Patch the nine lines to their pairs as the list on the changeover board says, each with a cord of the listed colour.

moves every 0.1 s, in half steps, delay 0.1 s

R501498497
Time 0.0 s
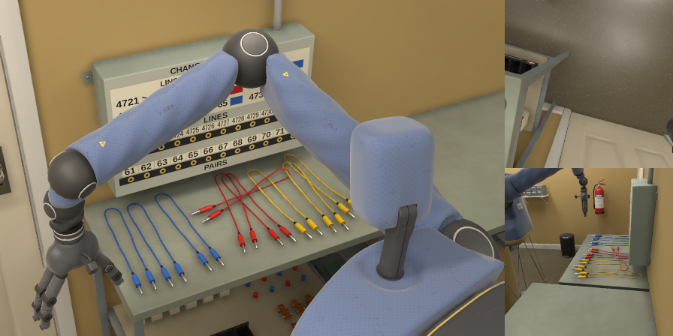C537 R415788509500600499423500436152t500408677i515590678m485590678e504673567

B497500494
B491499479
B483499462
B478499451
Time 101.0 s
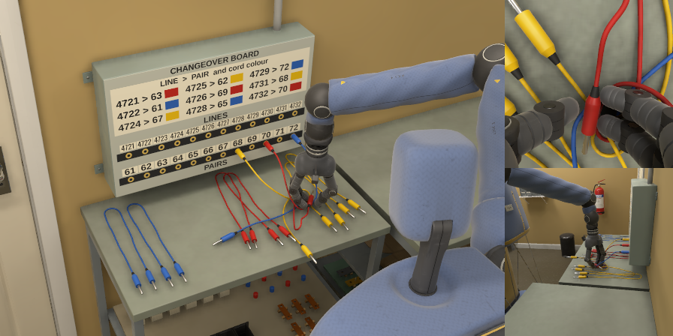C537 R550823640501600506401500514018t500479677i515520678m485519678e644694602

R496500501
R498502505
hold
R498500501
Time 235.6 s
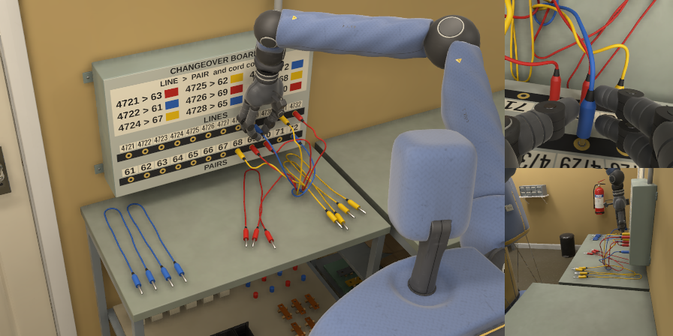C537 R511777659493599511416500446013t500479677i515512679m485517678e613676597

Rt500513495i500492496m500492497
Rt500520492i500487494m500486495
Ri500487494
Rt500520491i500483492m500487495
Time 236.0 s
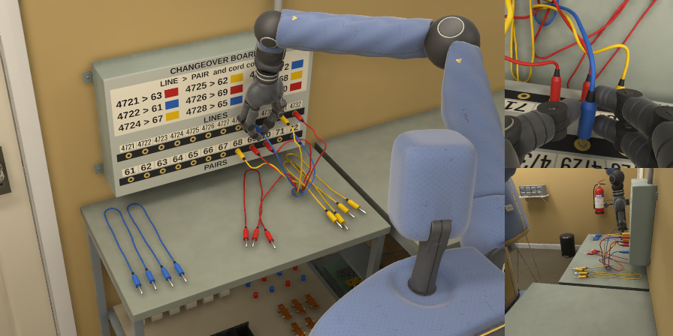C537 R511778660493599511416500446007t500483676i515512678m485514677e613676597

Rt500523488i500480490m500484493
R497496499502500499500t500525487i500479489m500483492
R495494504t500526486i500478489m500481491
R491494510t500530484i500475488m500478490
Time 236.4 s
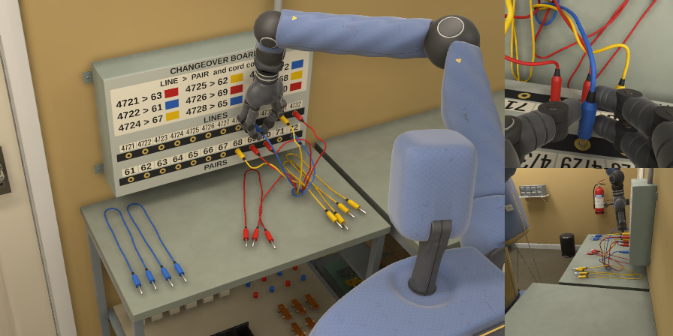C537 R511777660493599511416500446006t500484675i515511677m485513676e612676597

R491496514t500533481i500472486m500476488
R490496517t500534480i500471485m500474487
R487494520t500534479
R488494518
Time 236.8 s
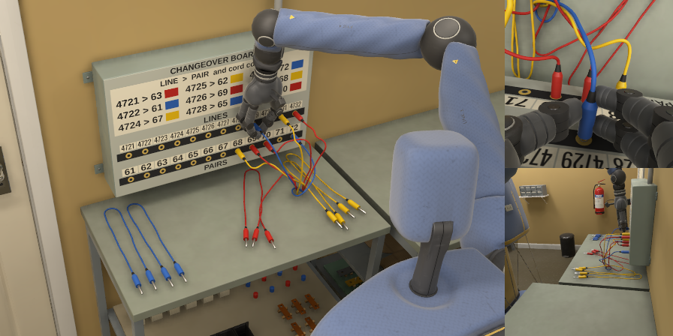C537 R510777662493599511416500446006t500484675i515511677m485513676e609676597

hold
hold
R497494503t500518491i500485493m500486494
R497494499t500501500i500499500m500499500
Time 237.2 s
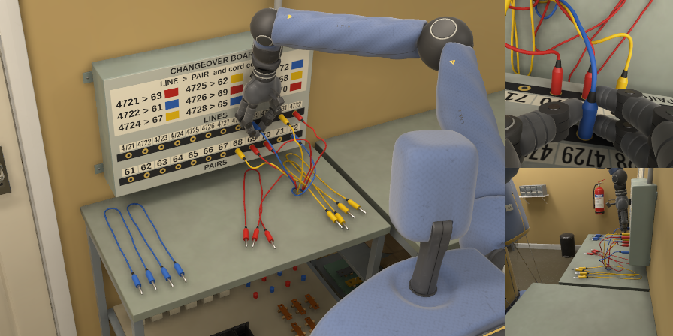C537 R510778663493599511416500446006t500484675i515512677m485514676e609677597

Rt500499500i500501500m500501500
Rt500498500i500502500m500503500
R497494499t500498499i500502499
hold
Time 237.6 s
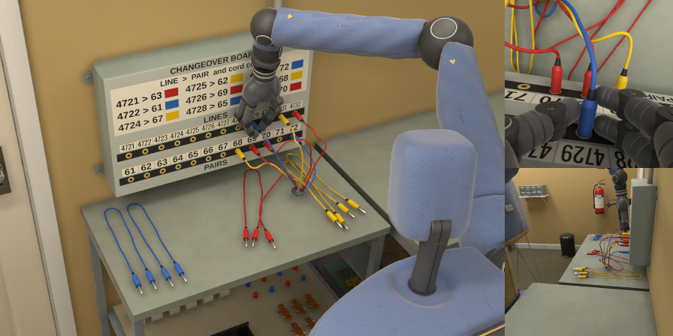C537 R509777663493599511416500446012t500481675i515515678m485516676e609676597

hold
R502492495
R504480490e502490495
R510464477500496500500t500501500
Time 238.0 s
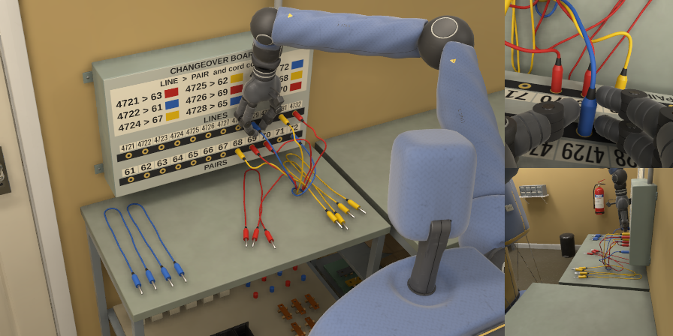C537 R510776662493599511416500446014t500480675i515515677m485517676e610675597

R524454447497484499500t500502500i500501500
R538454418494470496500t500498501i500506501m500504501
R541466404493450494500t500496502i500507501m500505501e552468484
R532484403493434494500e541470484
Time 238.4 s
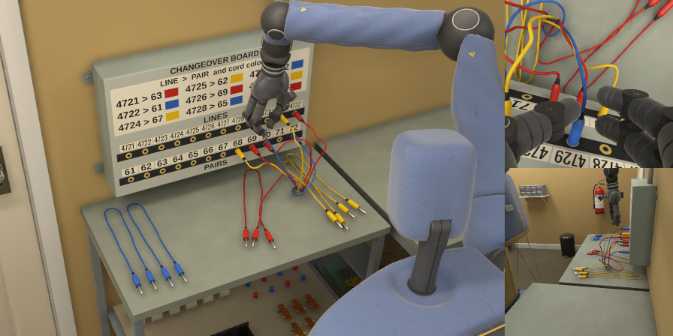C537 R517767647493599507431500428018t500479675i515520678m485519677e622667593

R515496419495424493500t500497501m500503501
R500502440496422495500
R489508451497422497500
R487508456499420496500e486484491
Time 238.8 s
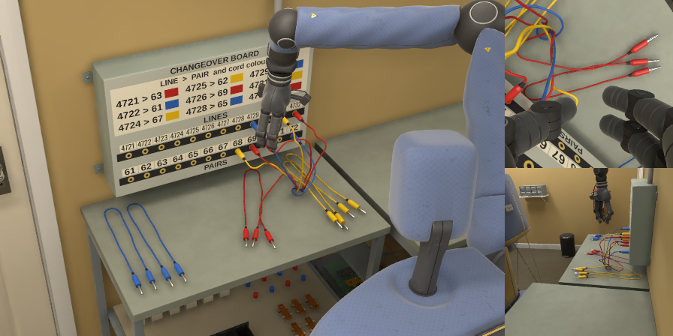C537 R518768632493600502482500402023t500476676i515522678m485522678e625663590

R489506455499422498500e482480488
R486504454499422498500e483482490
R487506456499422498500e481484490
R487508456499422498500e478484489
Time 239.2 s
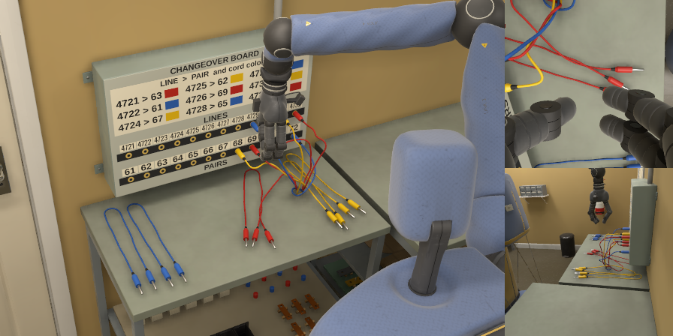C537 R515770623495600498542500409023t500476676i515522678m485522678e621657587

R487512456500422500500e482498498
R485520457500422500500e485518512
R486550458500424500500
R488582459500428500500
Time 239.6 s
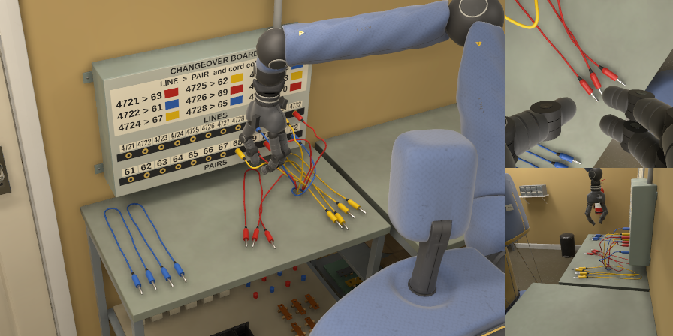C537 R512777614498600496586500449023t500476676i515522678m485522678e617658588

R490598470500446500500
R493602477500464500500
R496580484500478500500e484556530
R498550490500488500500e497556529
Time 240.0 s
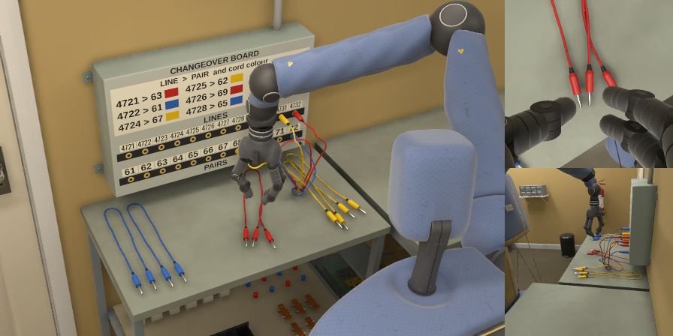C537 R510798609500600496598499478024t500476676i515522678m485522678e611668593

R500522494501494502500e504538520
R500504496
hold
hold
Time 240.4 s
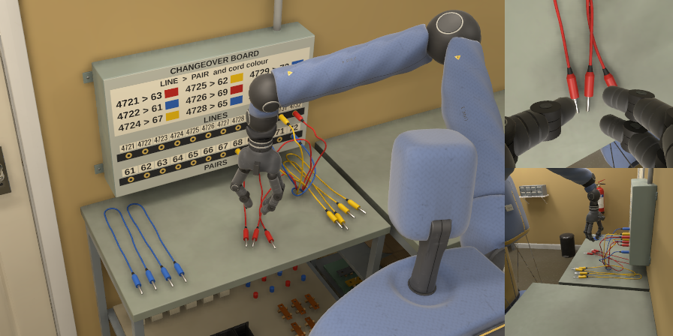C537 R510801608499600496598500481024t500476676i515522678m485522678e612672595

R499512496t500504500i500496500m500496500
R498532494503500501500t500505500i500495500m500495500
R499552492505500502500i500495500m500495500
R500564489505500502500t500505500i500495500m500495500
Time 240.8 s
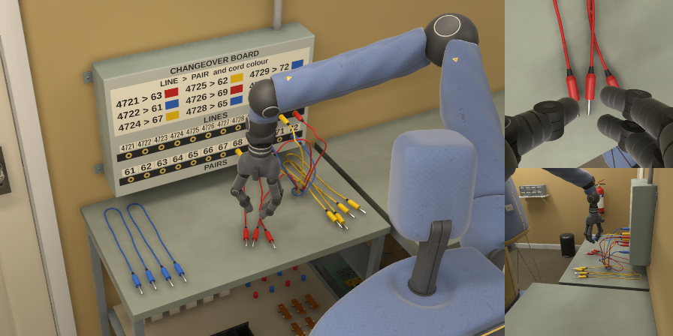C537 R510808608498600498598501481015t500480676i515518678m485518678e611676597

R498564490t500502500i500499500m500499500
R500554494503500501500t500506498i500495498m500495498e485532512
R500536496t500502499i500498499m500498499
R499522496t500504499i500497499m500497499
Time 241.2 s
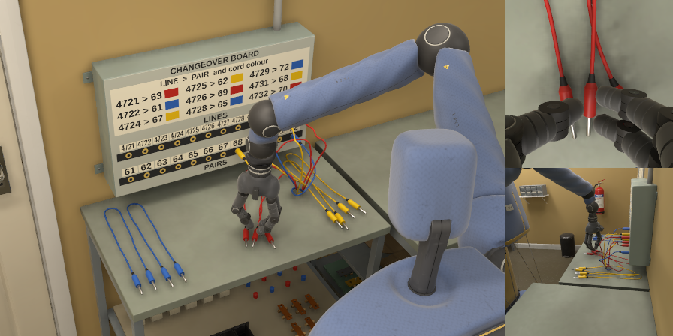C537 R510821607498600499598502481006t500485675i515514677m485514677e609682600

R499512498t500499500i500501500m500501500
R499508498t500495501i500504501m500504501
R499508496t500492501i500507501m500507501e499520507
R499510496t500493501e502530510
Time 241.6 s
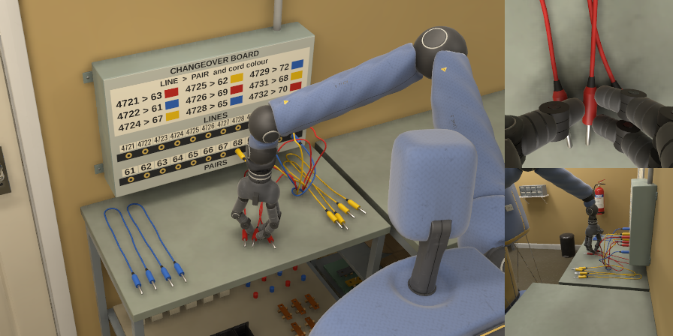C537 R510824607497600500598502481012t500482676i515516677m485517677e608685601

R499510498t500495501i500505501e505534513
R501510497i500505501e507532512
R501508497t500499500e503522507
Rt500504500i500499501m500497501e500516504
